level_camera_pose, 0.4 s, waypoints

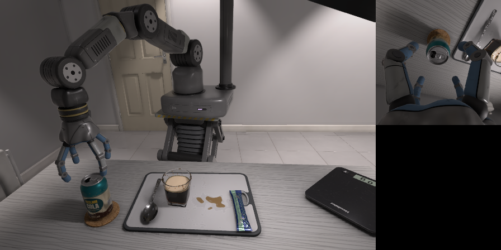R -266 277 438, -1 100 -1, 85 0 -53, 96, tips 0 -55 123, 55 0 123, 0 55 124, -55 0 124. Camera 440, -2 38 92, 100 6 0
R434569360499600499585500447096t500500500i500500500m500500500r500500500

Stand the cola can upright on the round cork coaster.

R434565360500600499585500447097
